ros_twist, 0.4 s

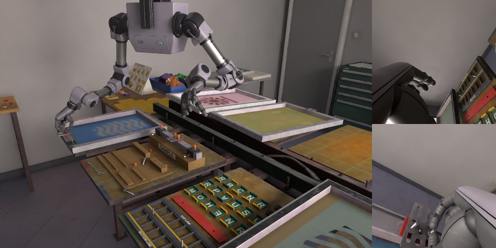R 374 -406 41, -1 1 -100, 72 -70 -1, 0, tips 15 35 108, 22 55 110, 5 44 69, -11 40 62, -27 38 56. L 427 413 282, 42 53 -74, -90 36 -26, 96, tips 15 12 123, 26 -105 124, 5 -106 125, -16 -106 122, -40 -102 103. Base. Camera 1434 855 668, -84 -40 -36, -43 90 0

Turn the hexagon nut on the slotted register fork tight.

right_twist: {linear: {x: -0.007, y: 0.006, z: 0.000}, angular: {x: 0.00, y: -0.01, z: -2.21}}
right_gripper: {position: 0.000}
right_thumb: {thumb_x: 0.000, thumb_y: 0.005, thumb_z: -0.002}
right_index: {index_x: 0.000, index_y: -0.003, index_z: -0.002}
right_middle: {middle_x: 0.000, middle_y: 0.000, middle_z: -0.011}
right_ring: {ring_x: 0.000, ring_y: 0.003, ring_z: -0.008}
right_little: {little_x: 0.000, little_y: 0.003, little_z: -0.008}
left_twist: {linear: {x: 0.000, y: 0.000, z: 0.000}, angular: {x: 0.00, y: 0.00, z: 0.00}}
left_gripper: {position: 0.096}
left_thumb: {thumb_x: 0.000, thumb_y: 0.000, thumb_z: 0.000}
left_index: {index_x: 0.000, index_y: 0.000, index_z: 0.000}
left_middle: {middle_x: 0.000, middle_y: 0.000, middle_z: 0.000}
left_ring: {ring_x: 0.000, ring_y: 0.000, ring_z: 0.000}
left_little: {little_x: 0.000, little_y: 0.000, little_z: 0.000}
cmd_vel: {linear: {x: 0.000, y: 0.000}, angular: {z: 0.000}}
